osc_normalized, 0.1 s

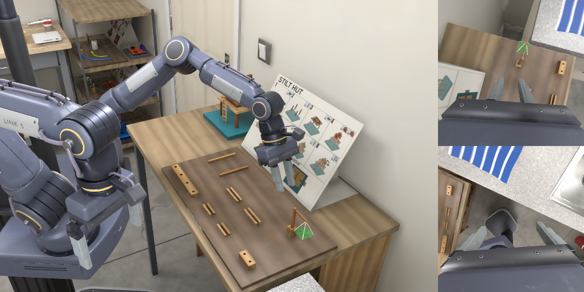R 290 -404 303, 0 0 -100, -50 -87 0, 110. L 640 -17 140, 27 -31 -91, -76 -65 -1, 32. Base. Camera 511 -907 827, -5 84 -54, 100 6 0

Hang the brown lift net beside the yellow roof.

[0.000, -0.002, -0.001, 0.000, 0.000, 0.000, -1.00, 0.038, -0.107, -0.003, -0.005, 0.006, -0.070, 0.42, 0.000, 0.000, 0.000]
